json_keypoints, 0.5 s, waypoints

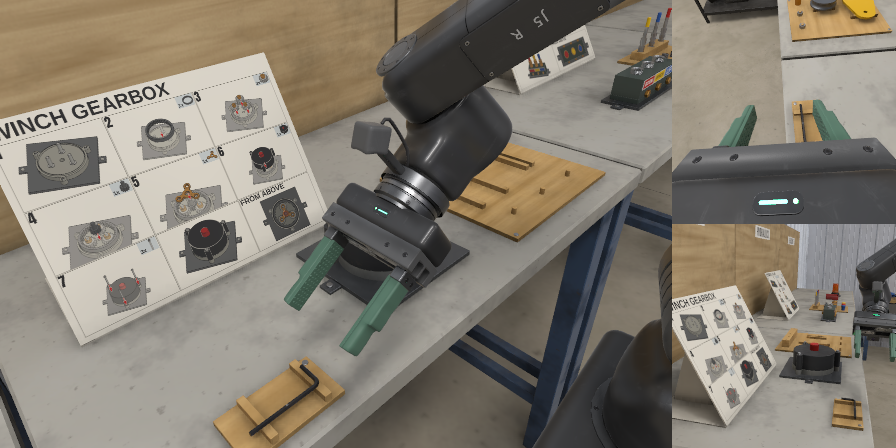R 335 237 143, 9 82 -57, 99 -10 1, 70. Camera 85 465 464, 59 -59 -55, -73 -68 -6
{"arm": {"points": [324.3, 139.3, 211.0, 290.6, 241.8, 142.1, 379.8, 232.7, 143.2]}}

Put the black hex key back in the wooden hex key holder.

{"done": true}
